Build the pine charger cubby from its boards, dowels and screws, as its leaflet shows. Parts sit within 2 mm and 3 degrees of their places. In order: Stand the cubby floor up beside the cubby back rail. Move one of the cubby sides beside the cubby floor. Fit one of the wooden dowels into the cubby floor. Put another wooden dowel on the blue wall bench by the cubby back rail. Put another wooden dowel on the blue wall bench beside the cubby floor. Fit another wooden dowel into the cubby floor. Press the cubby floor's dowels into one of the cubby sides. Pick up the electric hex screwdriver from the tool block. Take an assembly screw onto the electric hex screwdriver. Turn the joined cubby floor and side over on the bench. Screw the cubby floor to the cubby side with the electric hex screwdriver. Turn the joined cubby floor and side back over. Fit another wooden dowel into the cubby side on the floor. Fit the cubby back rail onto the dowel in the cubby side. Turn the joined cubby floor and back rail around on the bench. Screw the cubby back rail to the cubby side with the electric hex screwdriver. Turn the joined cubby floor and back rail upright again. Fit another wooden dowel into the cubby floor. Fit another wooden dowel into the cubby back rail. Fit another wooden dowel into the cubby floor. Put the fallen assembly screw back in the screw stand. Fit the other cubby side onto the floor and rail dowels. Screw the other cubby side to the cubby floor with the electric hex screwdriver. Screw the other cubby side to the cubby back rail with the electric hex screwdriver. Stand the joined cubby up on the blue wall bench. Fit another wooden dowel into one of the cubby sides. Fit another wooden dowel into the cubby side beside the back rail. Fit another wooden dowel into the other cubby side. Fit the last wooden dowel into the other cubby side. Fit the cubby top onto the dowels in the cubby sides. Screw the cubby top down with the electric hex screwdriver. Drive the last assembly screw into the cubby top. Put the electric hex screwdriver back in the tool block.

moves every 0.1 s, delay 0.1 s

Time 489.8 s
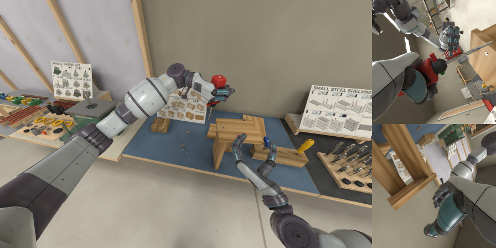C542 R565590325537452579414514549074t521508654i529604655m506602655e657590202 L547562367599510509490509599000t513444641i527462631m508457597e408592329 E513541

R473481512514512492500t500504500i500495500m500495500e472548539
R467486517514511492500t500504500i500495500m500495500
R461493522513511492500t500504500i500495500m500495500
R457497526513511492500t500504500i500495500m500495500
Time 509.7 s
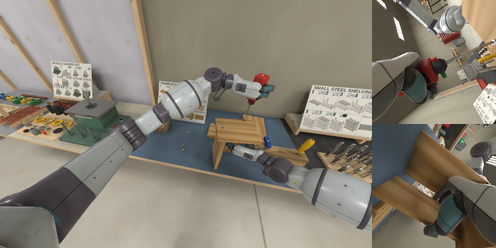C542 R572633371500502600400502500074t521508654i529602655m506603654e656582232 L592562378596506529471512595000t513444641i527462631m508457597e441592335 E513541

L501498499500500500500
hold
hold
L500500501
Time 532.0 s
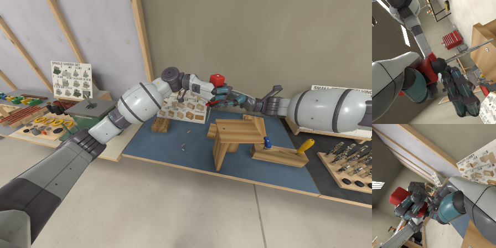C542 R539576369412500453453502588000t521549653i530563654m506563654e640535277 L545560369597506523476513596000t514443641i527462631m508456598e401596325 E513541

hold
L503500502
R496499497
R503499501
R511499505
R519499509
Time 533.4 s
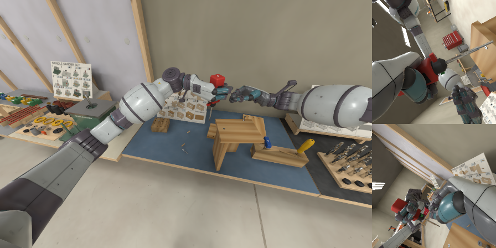C542 R559575378412500453453502588000t521550653i530564654m506563654e638536279 L546560369597505522477512597000t514443641i527462631m508456598e402596325 E513541

hold
R501498500499500501500
R505490503494501506500
R509480506490502512500
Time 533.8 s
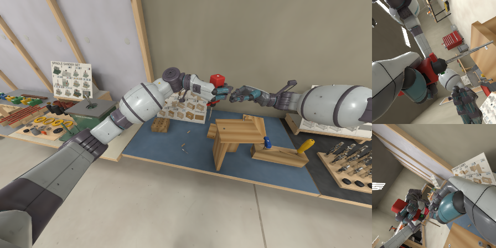C542 R560574378412499453453502588000t521550653i530564654m506563654e638536279 L546560369597504522477512597000t514443641i527462631m508456598e403596325 E513541

R511475507488503515500e503504497
R511473507488503515500
R510473507487503515500
R510474507487503516500
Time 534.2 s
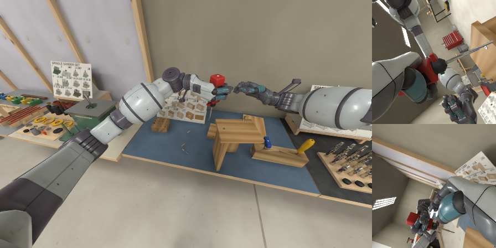C542 R564563382413474458455507589000t521550653i530564654m506563654e639537278 L546560369597504522477512597000t514443641i527462631m508456598e403596325 E513541

R510475506487504516500
R510476506487504516500
R509478504488504515500
R508481502488503515500
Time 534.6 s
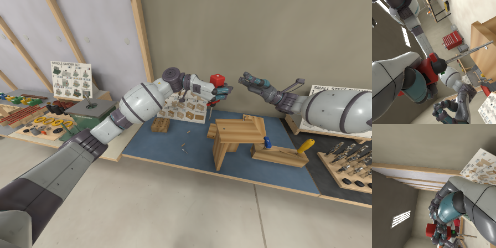C542 R568552385420448470457513590000t521550653i530564654m506563654e642539274 L546560369597504522477512597000t514443641i527462631m508456598e403596325 E513541

R508484501487503515500
R508488500487503516500
R508490498487504516500
R507491497487504515500e510504485
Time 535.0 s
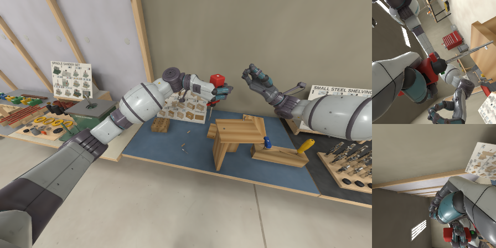C542 R572545386433428484458519589000t521550653i530564654m506563654e646542269 L546560369597504522477512597000t514443641i527462631m508456598e403596325 E513541

R507491496488503515500
R506492495488503515500
R506495495487503515500
R506494495487503515500t501502499
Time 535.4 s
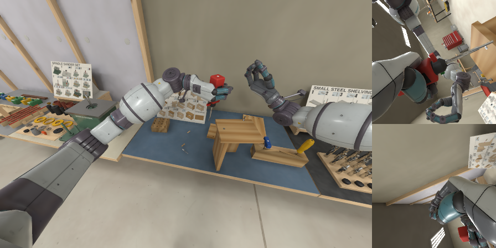C542 R576541385450414501457525587000t521550653i530564654m506563654e650544263 L546560369597504522477513597000t514443641i527462631m508456598e403596325 E513541

R506495495487503515500
R506495494488504515500
R506496494488504515500e507504486
R505495494488503516500t501503500e507502486
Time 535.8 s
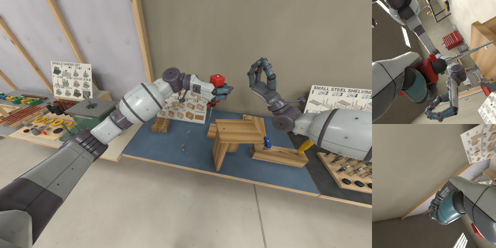C542 R579539384470406518456531584000t521549652i530564654m506563654e654547256 L546560369597504522477512597000t514443641i527462631m508456598e403596325 E513541

R505497494487503516500e506502487
R506497493487503515500e506502487
R506497493487503515500e506500487
R506496493488503515500e505499489
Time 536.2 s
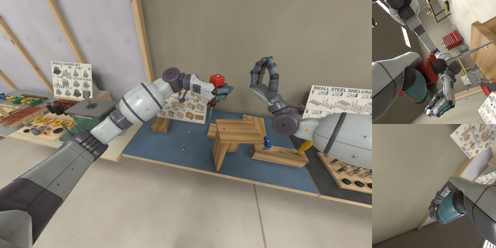C542 R583537382492407536452535580000t521550653i530564654m506563654e656548250 L546560369597504522477513597000t514443641i527462631m508456598e403596325 E513541

R505495493488503515500t501502499e503496492
R505497493488503515500
R505497492487504515500i500498500
R505497493487504515500
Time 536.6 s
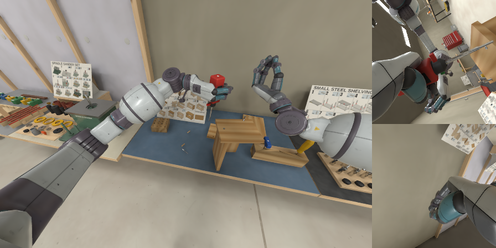C542 R586536380513415551448538577000t521550653i530564654m506563654e658547246 L546560369597504522477513597000t514443641i527462631m508456598e403596325 E513541

R505497493488503515500
R506497493488503516500i499498499
R506497493488503516500i499498499e502486495
R505497493487504515500
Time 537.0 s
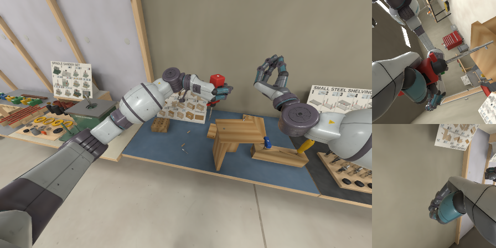C542 R589536377534430563443538573000t521549653i530564655m506563654e659544243 L546560369597504522477513597000t514443641i527462631m508456598e403596325 E513541

R505497493487504515500
R506497493487503515500
R506498493488503516500
R507497493488504516500
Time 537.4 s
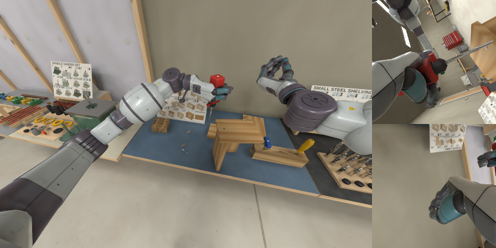C542 R592536375549451572438538569000t521549653i530564655m506563654e660539241 L546560369597504522477513597000t514443641i527462631m508456598e403597325 E513541

R507497493487504515500
R507497493487503515500
R507498493487503516500e500482494
R507499493487503516500e500482494
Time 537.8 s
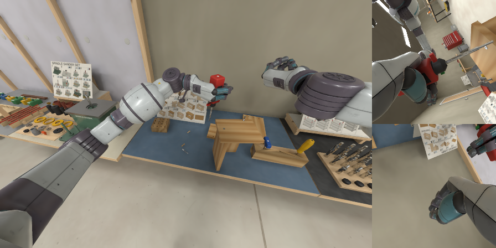C542 R595536372561476575433535565000t521549653i530564655m506563654e661534239 L546560369597504522477513597000t514443641i527462631m508456598e403597325 E513541

R507498494488504515500e500486496
R507500494487504515500
R507498494487504515500
R508499493487503516500
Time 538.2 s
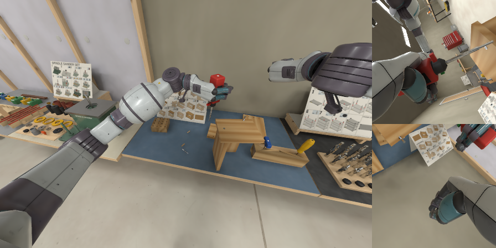C542 R598537369567504574429531563000t521549653i530564655m506563654e661528237 L546560369597504522477513597000t514443641i527462631m508456598e403596325 E513541

R508501493487503516500
R509501493487504515500
R509502493488504515500
R508504493488504515500
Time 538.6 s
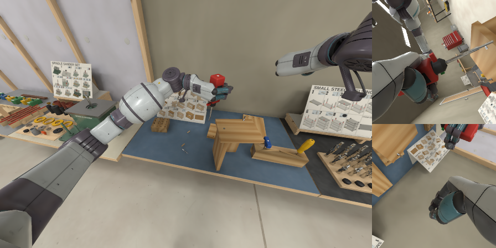C542 R602538366567531568426526562000t521549653i530564655m506563654e661524235 L546560369597504522477512597000t514443641i527462631m508456598e403596325 E513541

R508505493487503516500e501494493
R508504493487503516500
R509507492487503515500
R509510491487504515500
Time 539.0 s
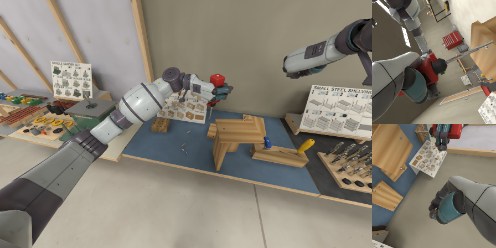C542 R605541363560556557423520561000t521549653i530564655m506563654e661523232 L546560369597504522477512597000t514443641i527462631m508456598e403596325 E513541

R509513490487504515500i500499499
R509515490488504515500
R508520488488503516500
R508525486487503516500
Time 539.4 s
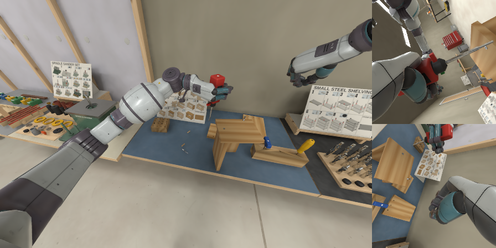C542 R608548358548576543423514562000t521550653i530565654m506563654e662524230 L546560369597504522477513597000t514443641i527462631m508456598e403596325 E513541

R508531483487503515500i500498500e505510488
R508534483487504515500e505509486
R508535482488504515500
R508536483488503515500
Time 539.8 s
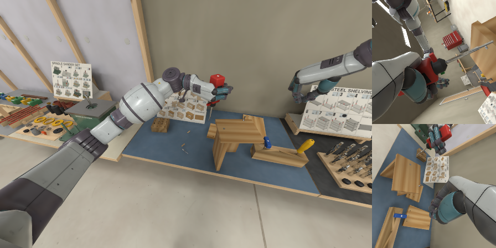C542 R610561350531591526423508564000t521550653i530565655m506563654e664528225 L546560369597504522477512597000t514443641i527462631m508456598e403596325 E513541

R508537482487503516500
R508536482487503516500
R508536483487504515500i500498499
R507534484488503514500
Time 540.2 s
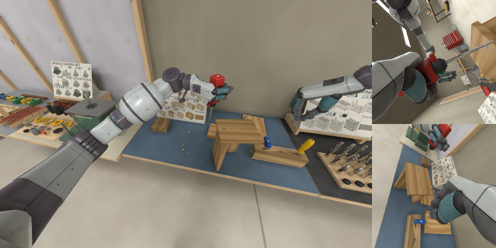C542 R612577342511599509425502566000t521550653i530565655m506563654e665534219 L546560369597505522477512597000t514443641i527462631m508456598e403596325 E513541

R505522489492502510500
Re500499498
hold
R499499500
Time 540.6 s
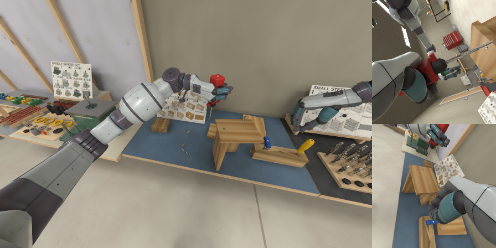C542 R613585338499600500427500568000t521550653i530564654m506563654e666538217 L546560370597504522477512597000t514443641i527462631m508456598e402597325 E513541

L502499501
L517491507500499500500
L534484513500498500500
L543480517499497501500
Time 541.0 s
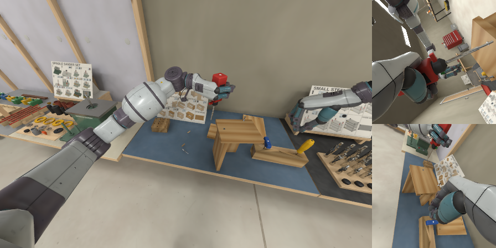C542 R613585338500600500427500568000t521550653i530564654m506563654e666537217 L550558371597503523477513596000t514443641i527462631m508456598e405596326 E513541

R501501500 L544480518499496501500
L542478518499496500500
L540481516500497500500
Ri500497499 L532490513500497500500
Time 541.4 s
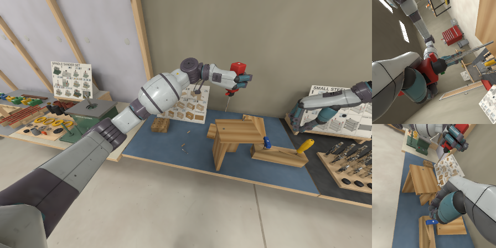C542 R613585338500600500427500568000t521550653i530564654m506563654e666537217 L567550379596503527473514595000t514443641i527462631m508456598e421590333 E513541

L522501509
L511505505499498501500
hold
hold
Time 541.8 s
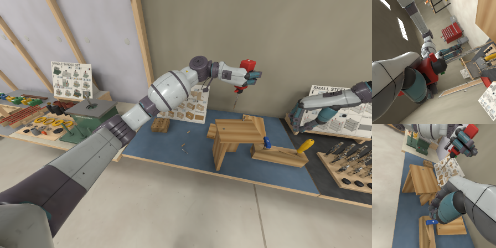C542 R613585338500600500427500568000t521550653i530564654m506563654e666537217 L576550382596504529471514595000t514443641i527462631m508456598e430588336 E513541

Ri500498500
L500500499
hold
L501501500
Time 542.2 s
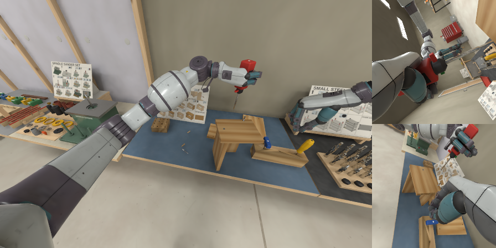C542 R613585338500600500427500568000t521550653i531564655m506563654e666537217 L576550382596504529471514594000t514443641i527462631m508456598e430588336 E513541

Ri499498499 L501500500
hold
hold
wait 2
Ri500498499e500509502
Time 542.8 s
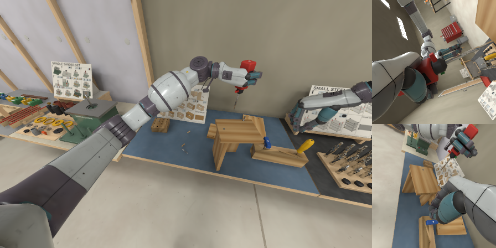C542 R613585338500600500427500568000t521550653i530564655m506563654e666537217 L576550382596503529471514594000t514443641i527462631m508456598e430588336 E513541

hold
Re500513502
Re500512501
Re500513501
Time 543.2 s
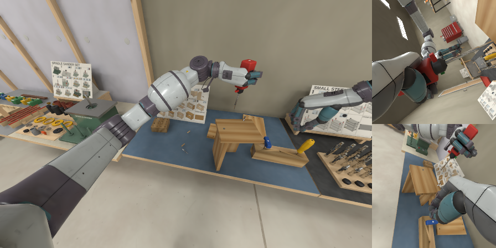C542 R613584338500600500427500568000t521550653i530564655m506563654e666540217 L576550382596503529471514594000t514443641i527462631m508456598e430588336 E513541

Re500512501
Re500512501
Re499512503
Re499512502
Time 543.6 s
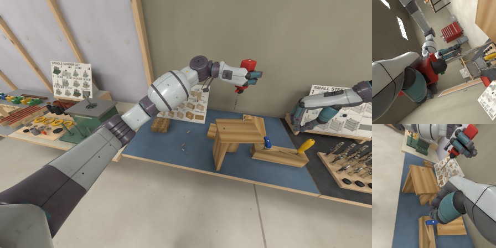C542 R613584338500600500427500568000t521550653i530564655m506563654e666545217 L576550382596504529471514594000t514443641i527462631m508456598e430588336 E513541

R500500500e499511502
Re499512503
Re499513502
Re499513502
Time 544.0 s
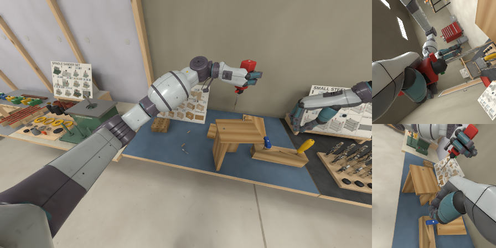C542 R613584338500600500427500568000t521550653i530564655m506563654e665550219 L576550382596504529471514594000t514443641i527462631m508456598e430588336 E513541

Re498514504
R500500496503499499500t500498500i500502500m500504501e499514496 L500500499
R502500488510497496500t500480503i501521504m499523504e502504477
R503501480515495494500t500459502i501542503m499538503
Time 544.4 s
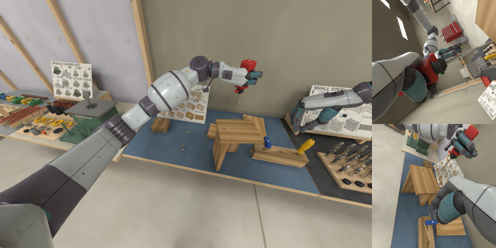C542 R613584337501600503426499567000t521548653i530566655m506565655e665556218 L576550382596503529471514594000t514443641i527462631m508456598e430588336 E513541

R503500476517493493500t500452500i500544501m500547500
R503500476517493493500t501466498i499528498
R503502478517493494500i499517497m501519497
R503502479517493494500m500507498
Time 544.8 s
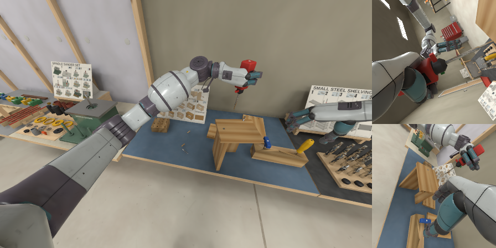C542 R615585330511596526420492559091t521501654i530611657m506614656e666552201 L576550382596503529471514595000t514443641i527462631m508456598e430588336 E513541

R503503479517493494500
R502504479517494494500i500502499
R501505480518494494500
R498507482517493494500
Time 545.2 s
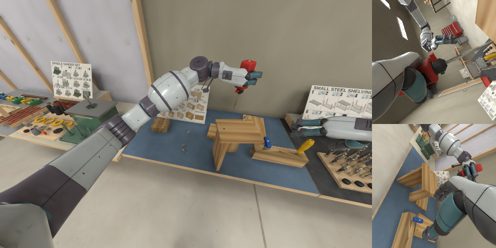C542 R616585322516585550414488549100t522498653i530618655m506618654e665540181 L576550382596503529471514595000t514443641i527462631m508456598e430588336 E513541

R495510485517493493500e491482469
R491515489517493493500
R485520493517493494500
R478526498517493494500
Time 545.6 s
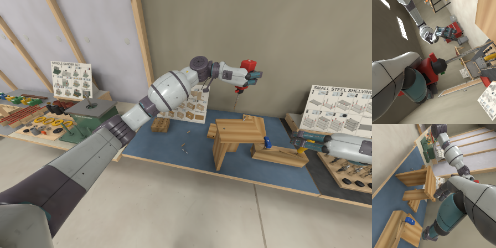C542 R614589317518569570408487537100t522498653i530618655m506618654e661531167 L576550382596504529471514594000t514443641i527462631m508456598e430588336 E513541

R470534504517493493500
R465538508517494493500
R464537509516494494500
R465535508515494494500
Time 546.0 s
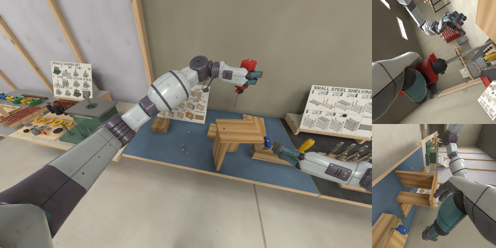C542 R602602320517548586404488525100t522498653i530618655m506618654e663536171 L576550382596504529470514594000t514443641i527462631m508456598e430588336 E513541

R465536509516494494500
R463539510517494494500
R462541510517494493500
R462542511517494493500
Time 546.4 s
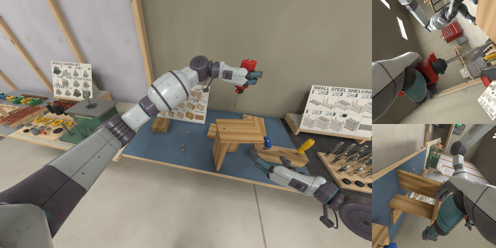C542 R587616324512526596401493514100t522498653i530618655m506618654e665550184 L576550382596504529470514594000t514443641i527462631m508456598e430588336 E513541

R462542511517494493500
R465538510516494493500e489555528
R477524506510496496500
R491509502
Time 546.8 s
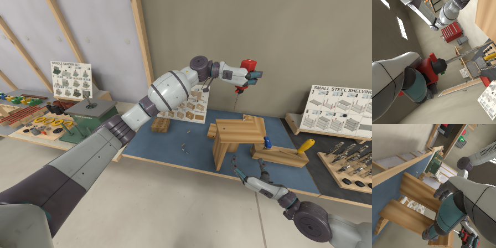C542 R572632329505502600400501505100t522498653i530618655m506618654e663573198 L576550382596504529470514594000t514443641i527462631m508456598e430588336 E513541

hold
R500500499
R500500502
R502499519
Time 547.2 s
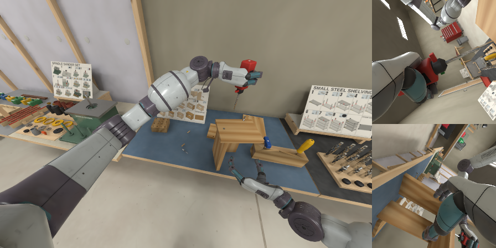C542 R571633329504501600400501504100t522498653i530618655m506618654e662576200 L576550382596503529471514594000t514443641i527462631m508456598e430588336 E513541

R503498537500500499500
R503498548
R502499548 L500500501
R502498545e493512530
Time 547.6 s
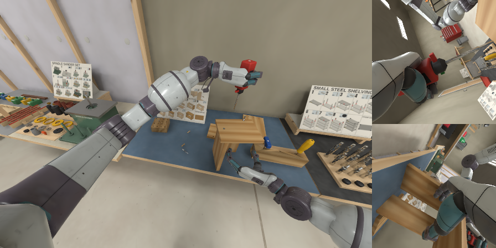C542 R572632344504501600400502504100t522498653i530618655m506618654e660581206 L576550382596504529470514594000t514443641i527462631m508456598e430588336 E513541

R502499540e494508530
R502499536
R501501532
R501499520
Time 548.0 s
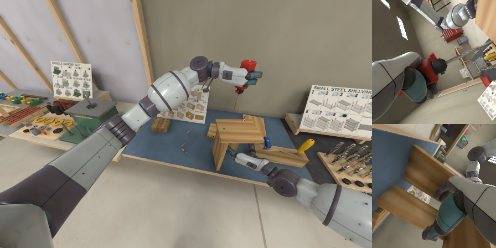C542 R573632360504501600400501504100t522498653i530618655m506618654e658586219 L576550382596504529470514594000t514443641i527462631m508456598e430588336 E513541

hold
R500500499
hold
R499500501
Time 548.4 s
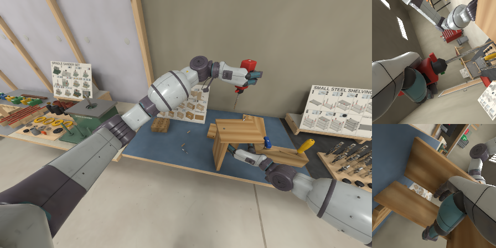C542 R573632364504501600400501504100t522498653i530618655m506618654e657587222 L576550382596503529471514594000t514443641i527462631m508456598e430588336 E513541

R498501507501500500500
R498501513
R498500516
R500499516
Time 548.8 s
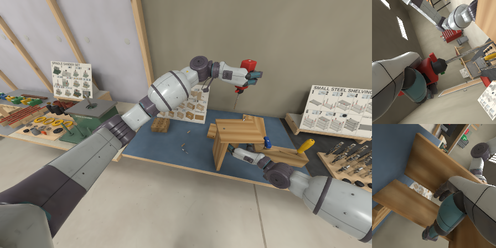C542 R572632367504500600400501504100t522498653i530618655m506618654e656588224 L576550382596504529470514594000t514443641i527462631m508456598e430588336 E513541

R500500510
R501500504500501500500
hold
hold
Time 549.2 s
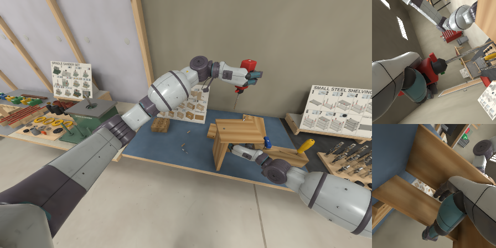C542 R573632371505500600400501505100t522498653i530618655m506618654e654589227 L576550382596504529471514594000t514443641i527462631m508456598e430588336 E513541

Rt500502500i500498500m500498500
Rt500505500i500495500m500495500
Rt500508500i500492500m500491500
Rt499510500i500490500m500490500
Rt499511500i500489500m500489500
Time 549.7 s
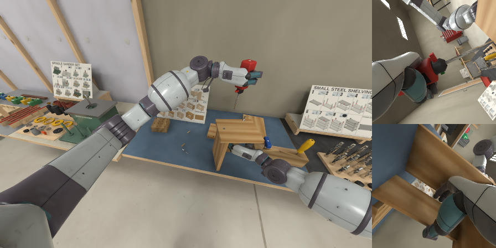C542 R573632371505500600400501505090t522503653i530613655m506614654e654589227 L576550382596503529471514594000t514443641i527462631m508456598e430588336 E513541

Rt500511500i500489500m500489500
Rt500498500i500489500m500489500
Rt500507500i500496500m500499500
Rt501525499i500487499m500495499
